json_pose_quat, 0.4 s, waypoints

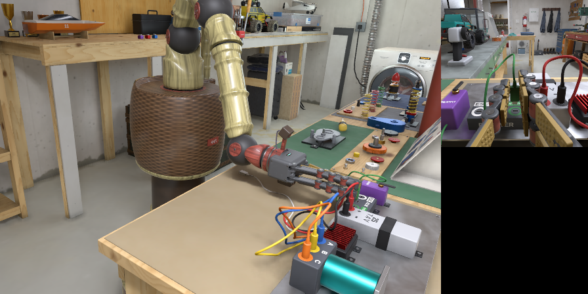R 825 -254 86, 100 8 -4, 8 -100 3, 13. Base. Camera 1047 -957 418, -60 72 -35, 75 65 4
{"arm": {"position": [0.825, -0.254, 0.086], "rotation": [0.019, -0.719, -0.040, -0.693], "gripper": 0.013}, "base": [0.000, 0.000, 0.000]}

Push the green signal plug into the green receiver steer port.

{"arm": {"position": [0.824, -0.255, 0.081], "rotation": [0.019, -0.709, -0.040, -0.704], "gripper": 0.000}}
